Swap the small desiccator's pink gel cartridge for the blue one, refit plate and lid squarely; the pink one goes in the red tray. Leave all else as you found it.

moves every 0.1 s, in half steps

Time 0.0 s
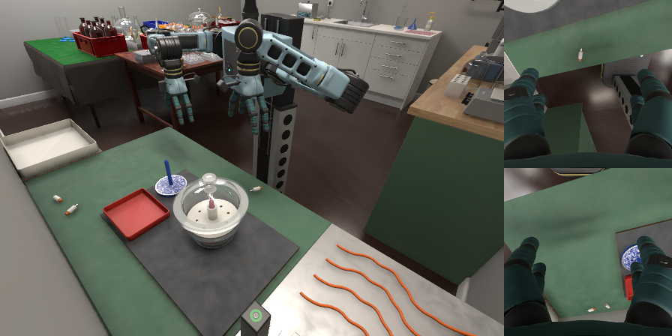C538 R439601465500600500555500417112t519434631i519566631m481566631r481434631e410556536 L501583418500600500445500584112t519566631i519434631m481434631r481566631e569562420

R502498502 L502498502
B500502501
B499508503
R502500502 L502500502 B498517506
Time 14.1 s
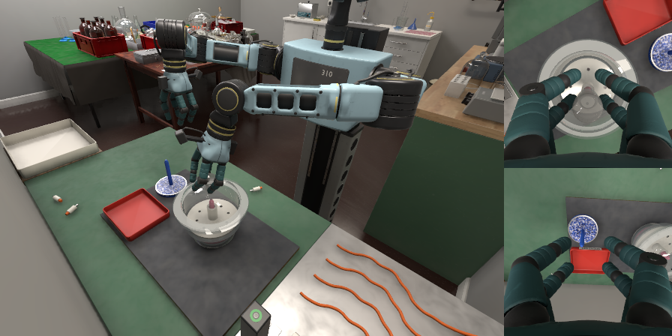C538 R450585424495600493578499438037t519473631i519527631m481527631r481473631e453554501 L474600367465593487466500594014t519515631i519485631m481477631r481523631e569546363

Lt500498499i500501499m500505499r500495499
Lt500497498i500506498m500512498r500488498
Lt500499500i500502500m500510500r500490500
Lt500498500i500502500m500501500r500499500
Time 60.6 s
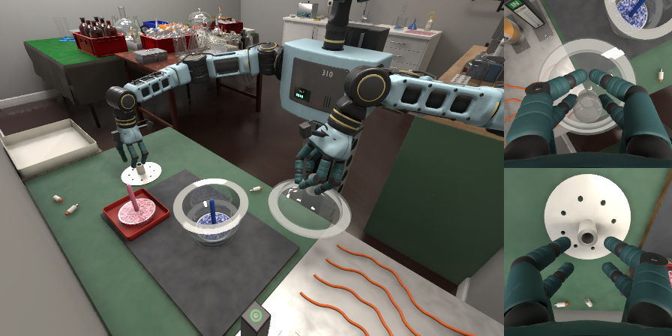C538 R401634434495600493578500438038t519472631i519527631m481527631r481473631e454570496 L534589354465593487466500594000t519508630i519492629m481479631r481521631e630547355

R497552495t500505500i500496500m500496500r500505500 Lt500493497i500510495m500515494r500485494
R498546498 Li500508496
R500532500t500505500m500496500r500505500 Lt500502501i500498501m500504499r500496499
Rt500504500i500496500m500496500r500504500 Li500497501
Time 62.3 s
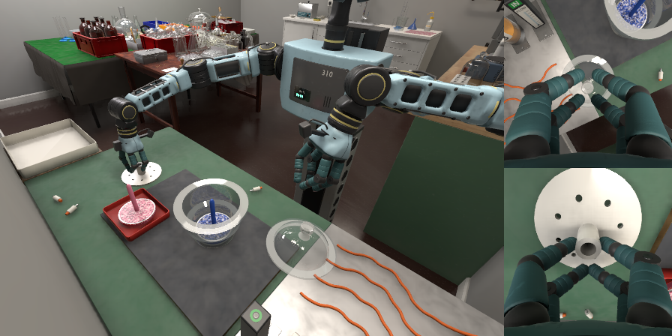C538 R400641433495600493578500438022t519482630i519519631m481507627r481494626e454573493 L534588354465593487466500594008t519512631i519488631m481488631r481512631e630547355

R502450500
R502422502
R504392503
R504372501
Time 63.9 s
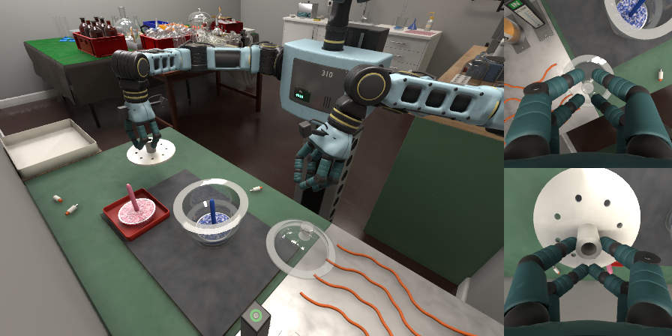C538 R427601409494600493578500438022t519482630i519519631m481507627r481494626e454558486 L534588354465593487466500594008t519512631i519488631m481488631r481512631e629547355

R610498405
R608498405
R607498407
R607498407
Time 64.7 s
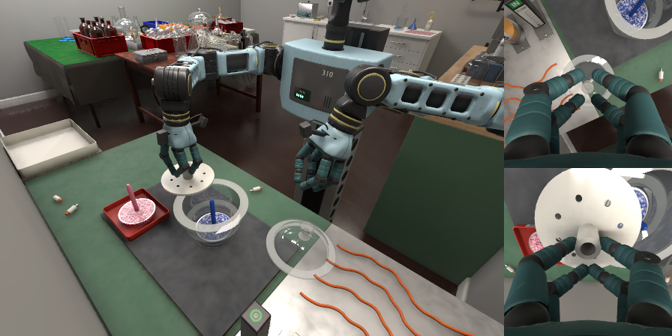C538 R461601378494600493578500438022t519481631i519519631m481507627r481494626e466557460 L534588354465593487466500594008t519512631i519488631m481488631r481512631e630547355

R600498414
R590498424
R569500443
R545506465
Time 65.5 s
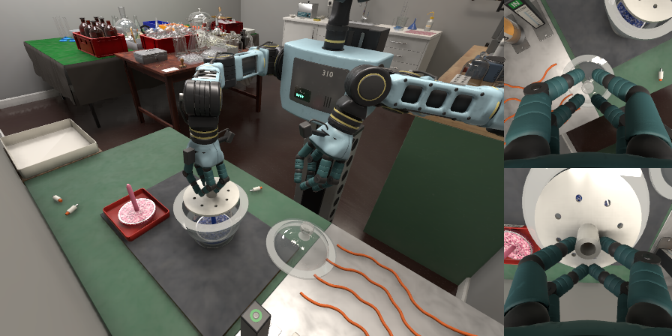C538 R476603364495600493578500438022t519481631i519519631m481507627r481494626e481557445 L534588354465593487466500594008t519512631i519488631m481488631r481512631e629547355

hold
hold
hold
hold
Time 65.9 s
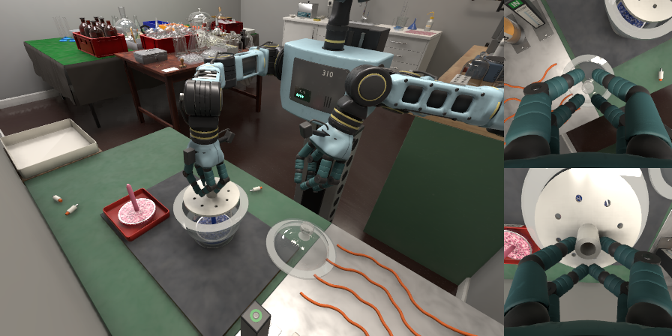C538 R476603364494600493578500438022t519481631i519519631m481507627r481494626e481557445 L535588354465593487466500594008t519512631i519488631m481488631r481512631e630547355

R499498506
hold
R499498506
R499498506
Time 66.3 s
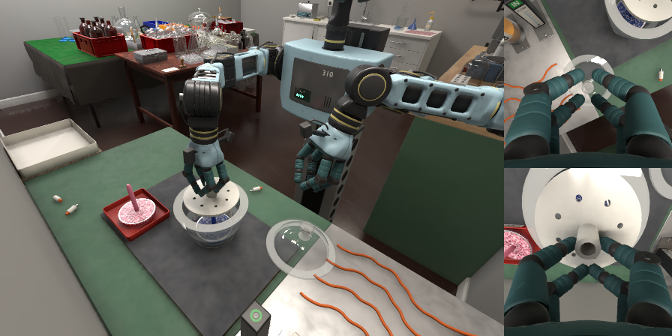C538 R476603364494600493578500438022t519481631i519519631m481507627r481494626e481557445 L534588354465593487466500594008t519512631i519488631m481488631r481512631e630547355

hold
hold
R499500504
R499508504
R499520506
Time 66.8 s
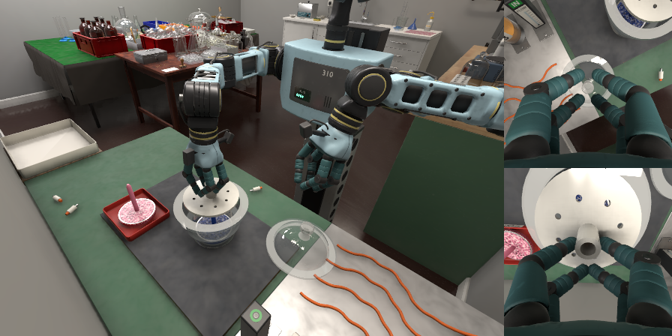C538 R476604364495600493578500438022t519481631i519519631m481507627r481494626e481557445 L535588354465593487466500594008t519512631i519488631m481488631r481512631e630547355

R501532506
R499540506
R499548506
R499558504e500520498
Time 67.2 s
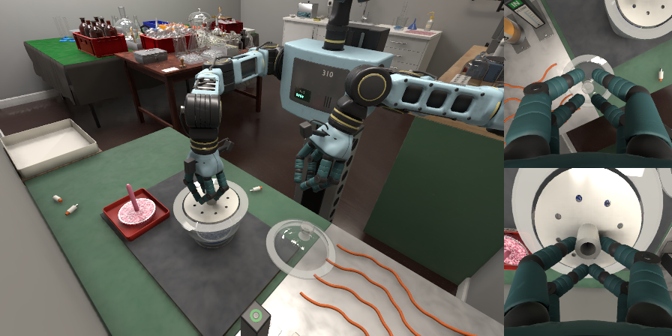C538 R476611365494600493578500438022t519481631i519519631m481507627r481494626e480560445 L534588354465593487466500594008t519512631i519488631m481488631r481512631e630547355

R501568504
R501574504
R501566504
R501550504
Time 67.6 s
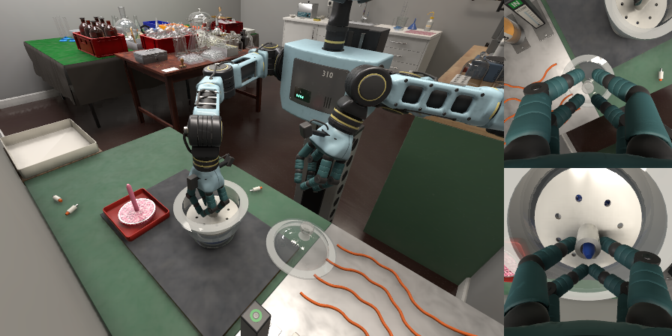C538 R476621365495600493578500438022t519481631i519519631m481507627r481494626e480565446 L535588354465593487466500594008t519512631i519488631m481488631r481512631e629547355

R501528504
hold
hold
hold
hold
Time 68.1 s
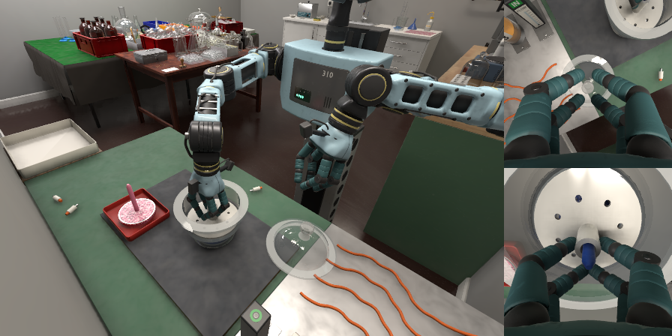C538 R476624365494600493578500438021t519481631i519519630m481507627r481494626e480566446 L535588354465593487466500594008t519512631i519488631m481488631r481512631e629547355

R499502504t500506498i500491497m500498499r500502499 L503510505t500512500i500488501m500488500r500512500
R499500504t500501500i500501500m500499500r500499500 L507522505500500502500t500523500i500476500m500476499r500524499
R499490504t500498500i500502500m500502500r500498500 L513546506499500504500t500522500r500523500
R501474504t500496500i500504500m500504500r500496500 L521568508499500508500m500484499
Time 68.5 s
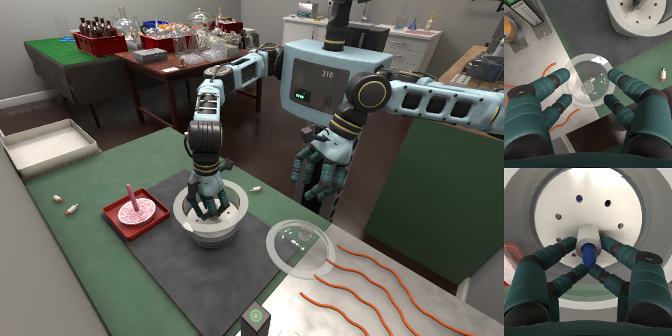C538 R476624365495600493578500438026t519480631i519522631m481508627r481492627e480566446 L536593354464592487466500594048t519533631i519469631m481468631r481532631e631549355

R502444502500500500500t500491500i500508500m500513502r500487502 L527592511499500508500m500493500
R501414504i500508500m500515503r500485503 L530604513498500510500i500497500
R498392512t500496500i500503500m500514503r500486503 L532606514498500510500
R492386523m500510502r500490502 L530598513498500510500
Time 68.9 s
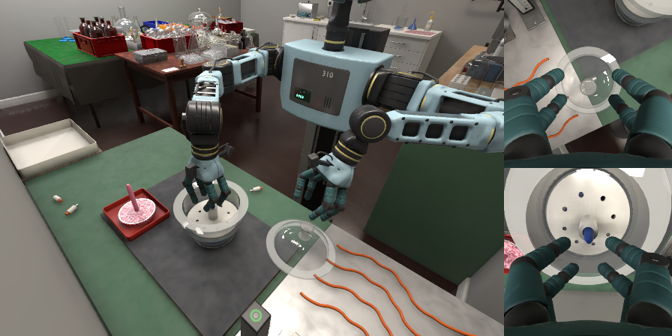C538 R476611365495600493578500438039t519472631i519528631m481522630r481478629e479562446 L540609356459590486466499594055t519536631i519464631m481464631r481536631e638556357

R482396546r500494502 L524578512
R472414570m500503501r500496501e444462553 L517554509499500504500
R461438597m500502501 L509530508e509504506
R454456614
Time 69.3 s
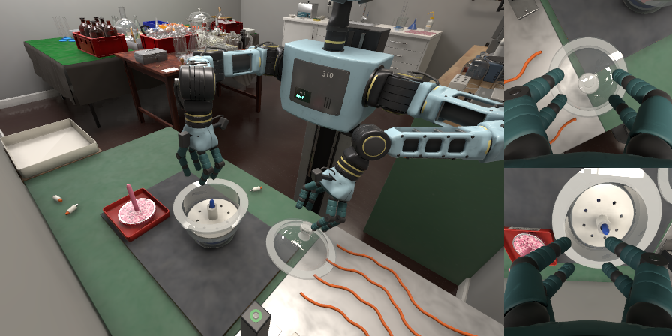C538 R471598375494600492578500438038t519473631i519527631m481527631r481474631e471555454 L543618357457589486466498594056t519536631i519464631m481464631r481536631e642559360

R452470626
R451476630
R451480630
R451480630
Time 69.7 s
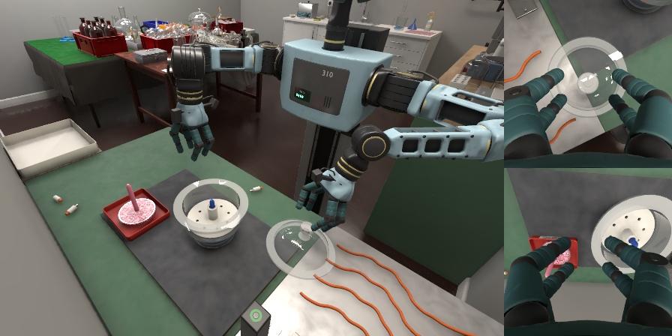C538 R463594395494599492578499438038t519473631i519527631m481527631r481474631e459555472 L543618357457589486466498594056t519536631i519464631m481464631r481536631e642559360

R449480629
R449482629
R452482624
R458484613
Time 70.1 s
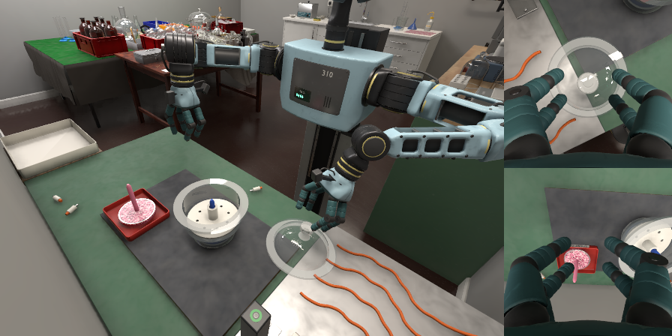C538 R455590415494600492578499438038t519473631i519527631m481527631r481474631e454556491 L543618357457589486466498594056t519536631i519464631m481464631r481536631e642559360

R466486590e495498576
R477490565e499496555
R485494538e500494533
R495498519
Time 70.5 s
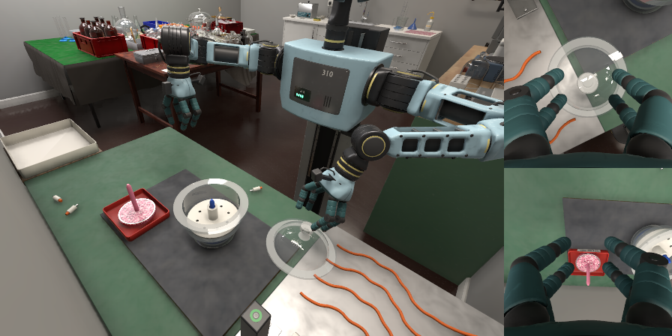C538 R451589424494600492578500438038t519473631i519527631m481527631r481474631e453556502 L543618357457589486466498594056t519536631i519464631m481464631r481536631e642559360

hold
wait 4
R502500500 L500500500
hold
hold
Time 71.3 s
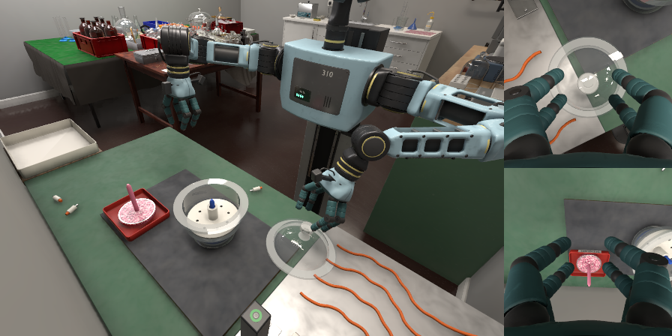C538 R451589425495600493578500438038t519473631i519527631m481527631r481474631e453556502 L543618357457589486466498594056t519536631i519464631m481464631r481536631e642559360

hold
hold
L494510501t500499500i500502500m500502500r500498500
L488526498t500495499i500508499m500508499r500492499
L476546496t500499500i500502500m500502500r500498500
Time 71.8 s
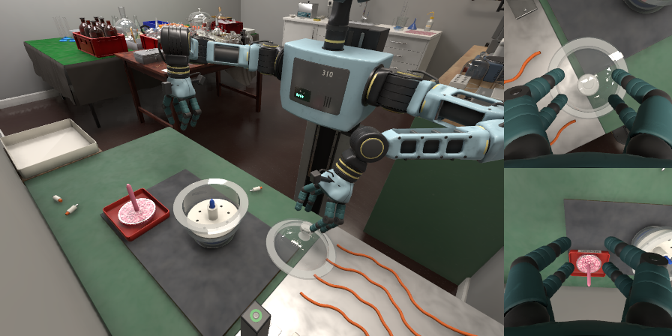C538 R452589425495600493578500438038t519473631i519527631m481527631r481474631e453556502 L542620356457589486466499594053t519535631i519466631m481466631r481534631e641559359

L471560493t500495499i500507499m500507499r500493499
L471558493t500496500i500504500m500504500r500495500
L477550494t500488500i500512500m500512500r500488500
L486532498t500489500i500511500m500511500r500488500
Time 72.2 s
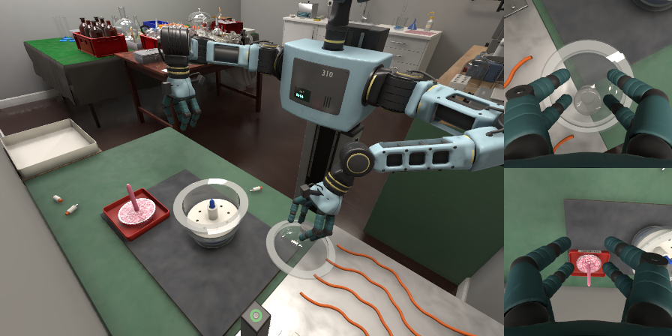C538 R451589425495600493578500438038t519473631i519527631m481527631r481474631e453556502 L537629355457589486466498594040t519528631i519473631m481472631r481527631e635560356

R502498502 Lt500489500i500511500m500512500r500488500
Lt500489500i500511500m500511500r500489500
Lt500498500i500503499m500504499r500496499
Lt500497499i500506498m500508497r500492497
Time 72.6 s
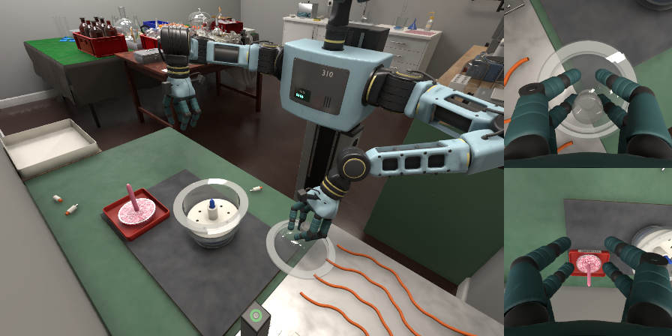C538 R451589425495600493578500438038t519473631i519527631m481527631r481474631e453556502 L536631355457589486466498594016t519516631i519484631m481482631r481517632e633560355

Lt500496497i500509495m500512494r500487494
Li500509496m500512495
Lt500497498
Li500502499r500489495
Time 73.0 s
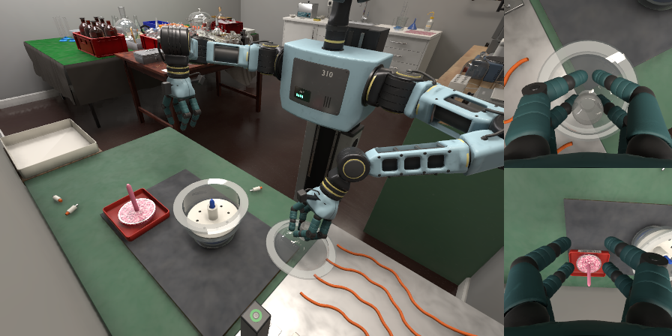C538 R451589425495600493578500438038t519473631i519527631m481527631r481474631e453556502 L536631355457589486466498594003t519512628i519493626m481483630r481516630e633561355

hold
hold
hold
Lr500489496
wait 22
L502486502
L502472502
L500454502501500494500
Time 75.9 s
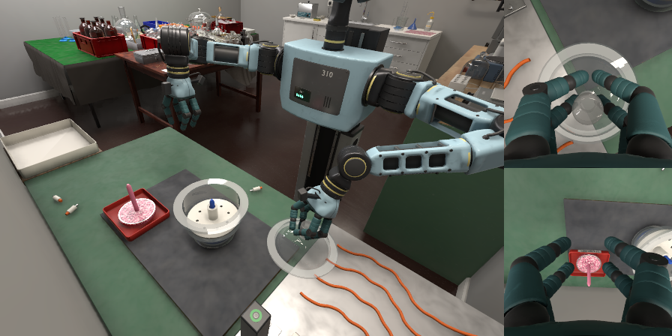C538 R451589424495600493578500438038t519473631i519527631m481527631r481474631e453556502 L536629355457589486466498594003t519512628i519493626m481484630r481516630e634560355

R502498502 L500442502502500488500
L499442504503500484500
L499448504502500486500
L501466504502500490500
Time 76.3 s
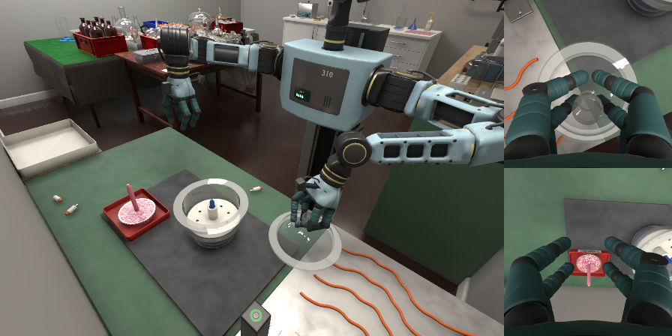C538 R451589424495600493578500438038t519473631i519527631m481527631r481474631e453556502 L536621355463592487465500594003t519512628i519493626m481484630r481516630e632558355

hold
L502490502
L502494502500500498500
hold
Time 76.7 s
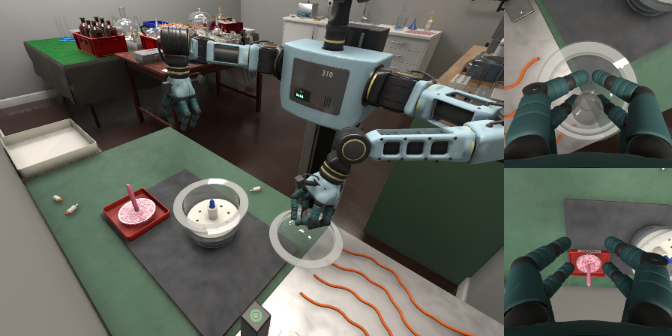C538 R451589424495600493578500438038t519473631i519527631m481527631r481474631e453556502 L536620355464593487466500594003t519512628i519493626m481484630r481516630e631557354

hold
hold
L502480502
L502464502
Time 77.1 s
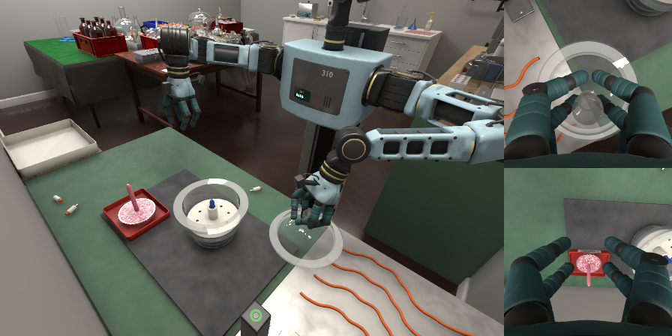C538 R451589424495600493578500438038t519473631i519527631m481527631r481474631e453556502 L536619355465593487466500594003t519512628i519493626m481484630r481516630e631557354

L502432502e504478503
L502404502e501466504
L500380502
L495368503
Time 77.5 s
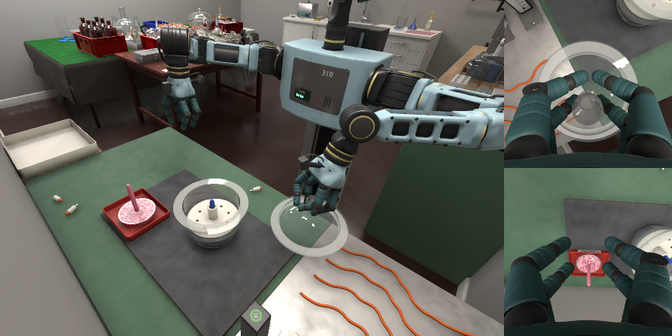C538 R451589424495600493578500438038t519473631i519527631m481527631r481474631e453555502 L536605355464593487465500594003t519512628i519493626m481484630r481516630e632553355

L478378508
L457398513
L424430517
L395458522
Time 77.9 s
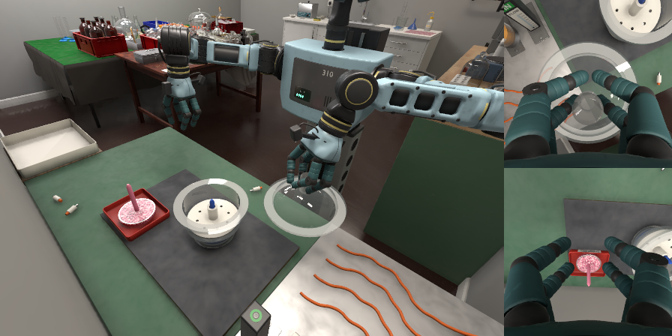C538 R452589424494600493578500438038t519473631i519527631m481527631r481474631e453555502 L528590356465593487466500594003t519512628i519493626m481484630r481516630e626546354

L374478525
L365488530e360466498
L361494531e356472510
L361494531e359478520
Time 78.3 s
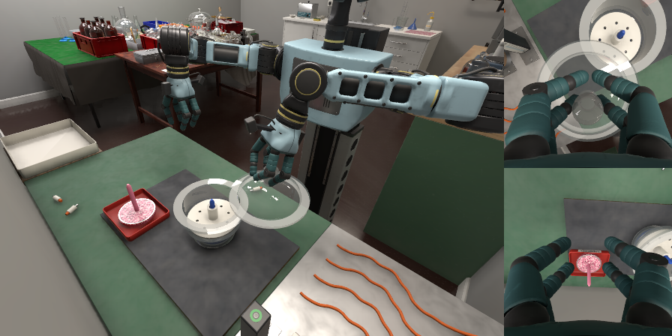C538 R451589424494600493578500438038t519473631i519527631m481527631r481474631e453555502 L507589360466593487466500594003t519512628i519493626m481484630r481516630e604541353

L361494531e359488531
L361496529e363496539
L367496528
L380498526
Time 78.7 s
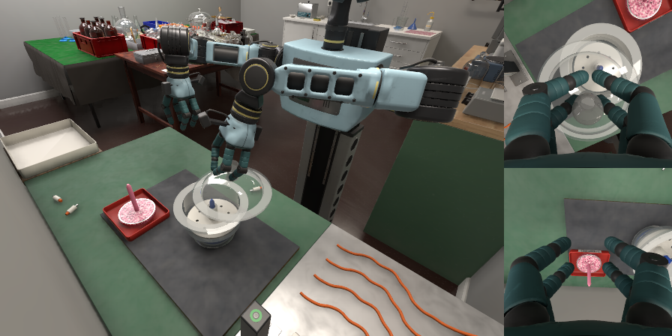C538 R451589425495600493578500438038t519473631i519527631m481527631r481474631e453555502 L485589364466593487465500594003t519512628i519493626m481484630r481516630e582539358

L407504521
L436514515
L464524508
L481530505
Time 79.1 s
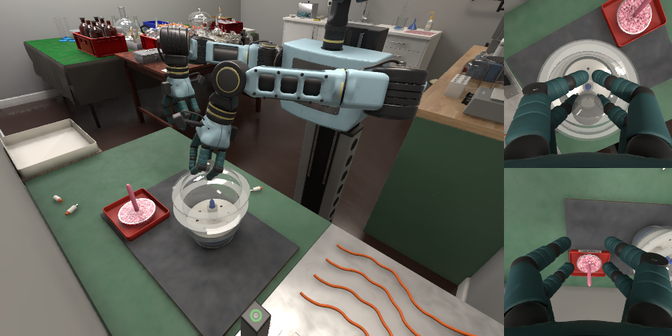C538 R451589425495600493578500438038t519473631i519527631m481527631r481474631e453555502 L474592366465593487466500594003t519512628i519493626m481484630r481516630e570541364

L494522501
hold
hold
hold
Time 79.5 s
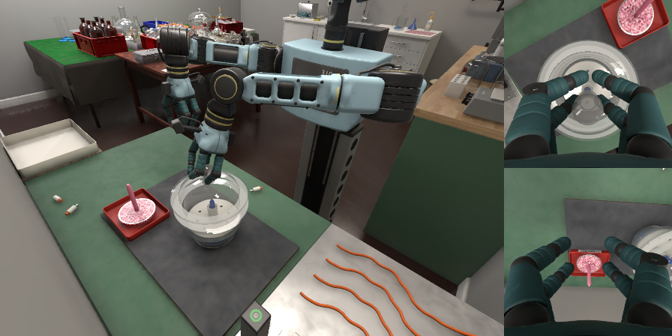C538 R451589425495600493578500438038t519473631i519527631m481527631r481474631e453555502 L473594366465593487466500594003t519512628i519493626m481484630r481516630e569543364

hold
hold
hold
hold
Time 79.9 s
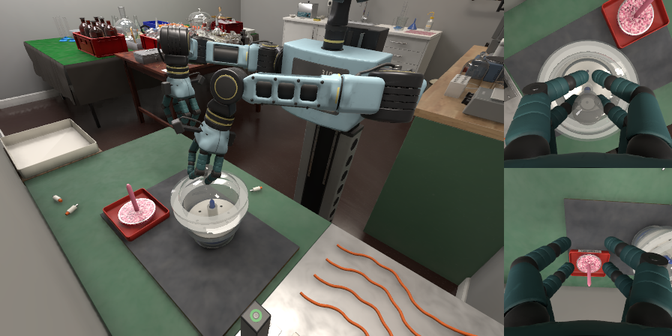C538 R451589425495600493578500438038t519473631i519527631m481527631r481474631e453555502 L473594366465593487466500594003t519512628i519493626m481484630r481516630e569543364

hold
hold
hold
hold
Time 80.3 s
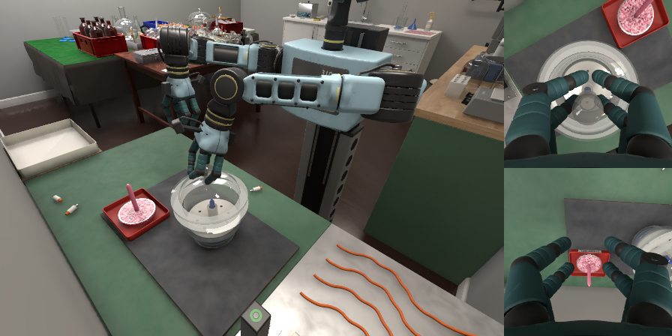C538 R451589425495600493578500438038t519473631i519527631m481527631r481474631e453555502 L473594366465593487466500594003t519512628i519493626m481484630r481516630e569543364

hold
hold
hold
hold
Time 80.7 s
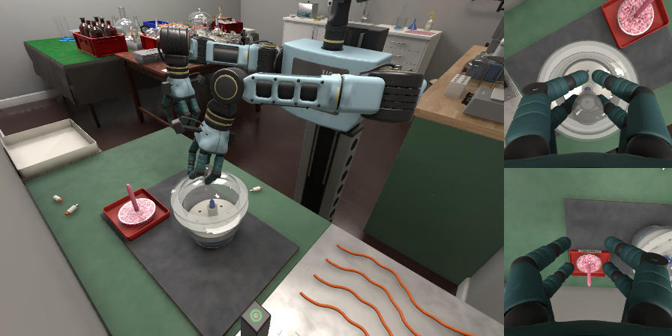C538 R451589425495600493578500438038t519473631i519527631m481527631r481474631e453555502 L473594366465593487466500594003t519512628i519493626m481484630r481516630e569543364

hold
hold
hold
hold
hold
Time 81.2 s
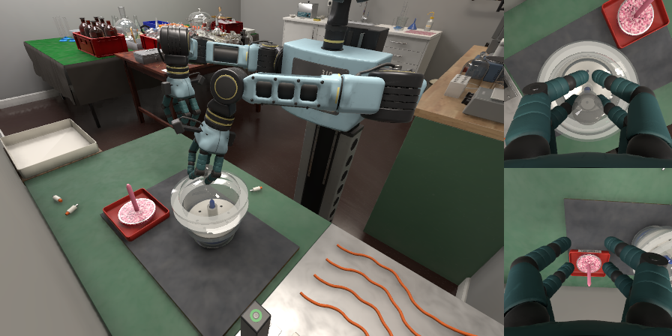C538 R451589425495600493578500438038t519473631i519527631m481527631r481474631e453555502 L473594366465593487466500594003t519512628i519493626m481484630r481516630e569543364

hold
hold
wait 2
L506504501
L506514501
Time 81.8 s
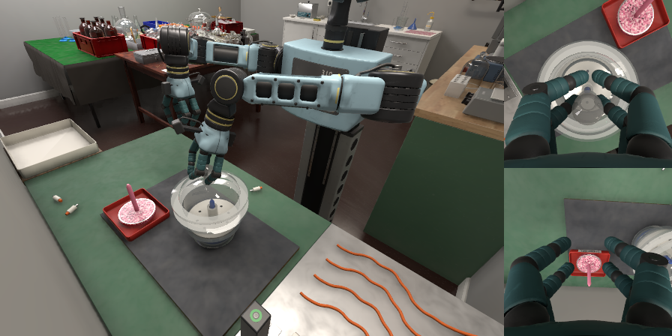C538 R451589425495600493578500438038t519473631i519527631m481527631r481474631e453555502 L473595366465593487466500594003t519512628i519493626m481484630r481516630e569543364

L506522499
L506526499
L506524501
L506522501
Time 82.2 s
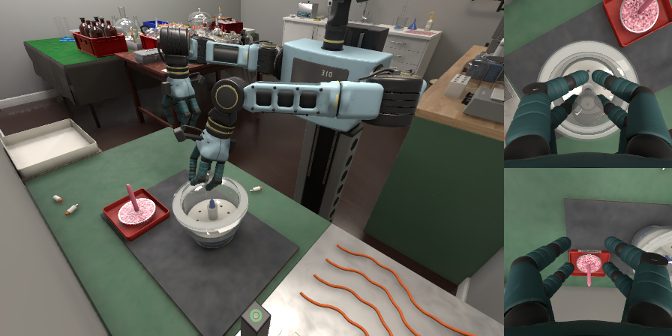C538 R451589425495600493578500438038t519473631i519527631m481527631r481474631e453555502 L473599366465593487465500594003t519512628i519493626m481484630r481516630e569545364

hold
hold
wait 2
Li500499501m500510496
Lt500505502i500494502m500504498r500496498
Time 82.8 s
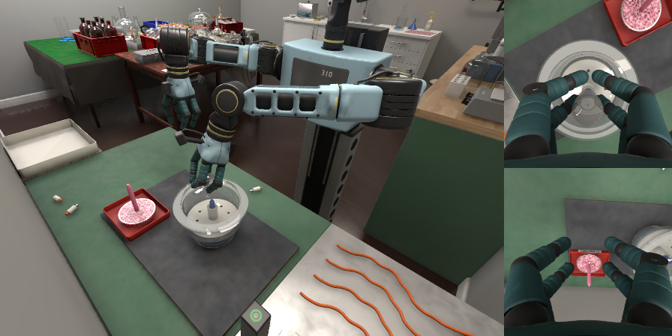C538 R451589425495600493578500438038t519473631i519527631m481527631r481474631e453555502 L473601366465593487465500594003t519512628i519493627m481484630r481516630e569546363

Lt500514503i500483504m500492500r500508500
Lt500520503i500476504m500485501r500516501
Li500479503m500484501r500517501
L504500501
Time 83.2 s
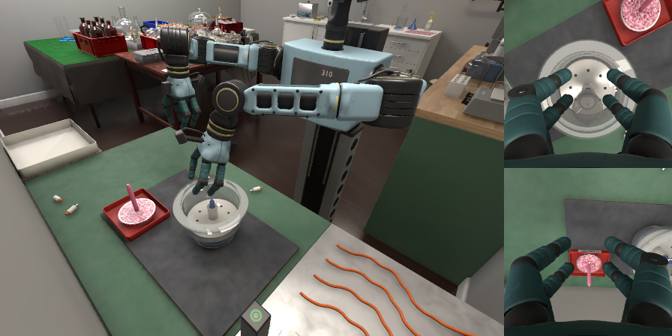C538 R451589425495600493578500438038t519473631i519527631m481527631r481474631e453555502 L473600366465593487466500594044t519531631i519471631m481470631r481530631e569546363

Lm500494500r500506500
Lm500498500r500502500
L504498501t500501500
L508488503
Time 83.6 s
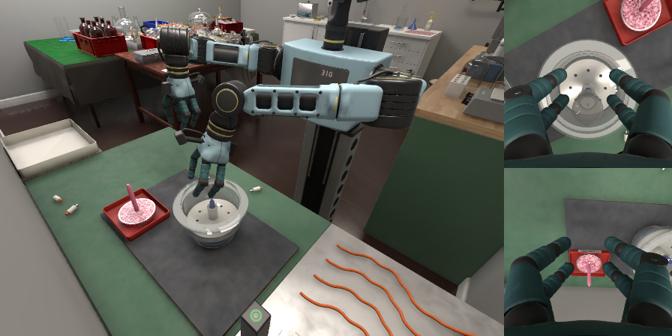C538 R451589425495600493578500438038t519473631i519527631m481527631r481474631e453555502 L473601366465593487466500594049t519533631i519467631m481467631r481533631e569546363

L513474504
L523450506
L535430506
L556422504
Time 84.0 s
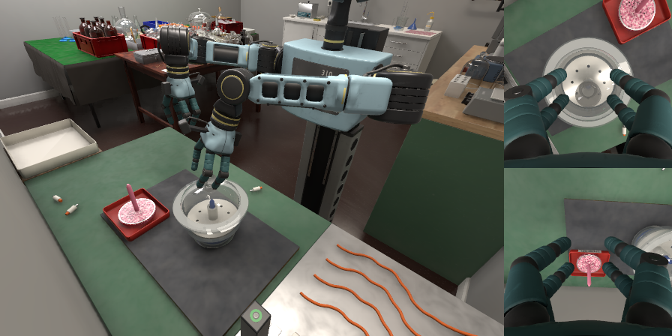C538 R451589425495600493578500438038t519473631i519527631m481527631r481474631e453555502 L477593367465593487466500594050t519533631i519467631m481467631r481533631e572543363

L576424497
L598440484
L614456475
L623470468e613488467
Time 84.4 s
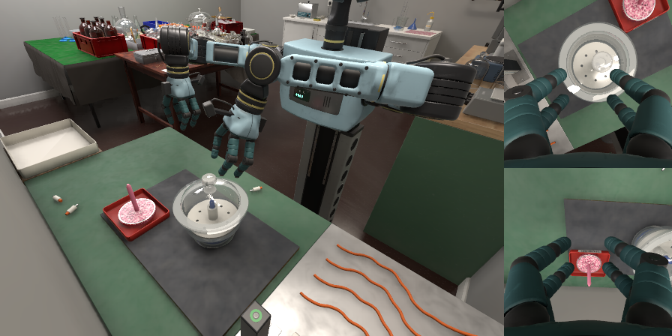C538 R451589425495600493578500438038t519473631i519527631m481527631r481474631e453555502 L492584365464592487466500594050t519533631i519467631m481467631r481533631e584538358

L626476465
L621480466
L611482470
L589486477
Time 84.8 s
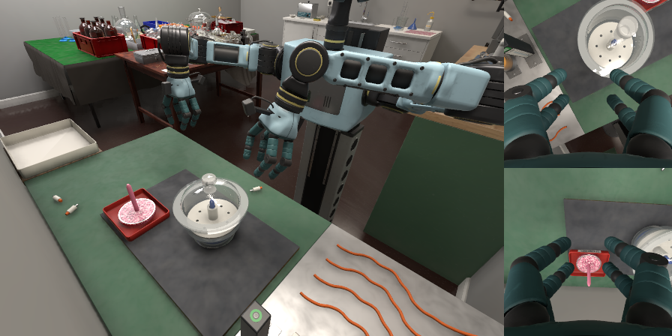C538 R451589425495600493578500438038t519473631i519527631m481527631r481474631e453555502 L510580360464592487466500594050t519533631i519467631m481467631r481533631e603538354

L564490485
L538494492
hold
hold
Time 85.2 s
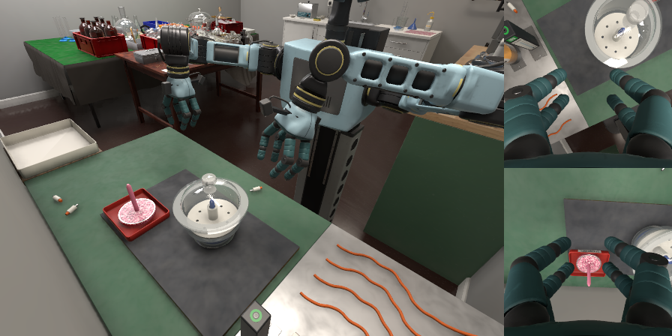C538 R451589425495600493578500438038t519473631i519527631m481527631r481474631e453555502 L516579358465593487466500594050t519533631i519467631m481467631r481533631e610539353

hold
hold
hold
hold
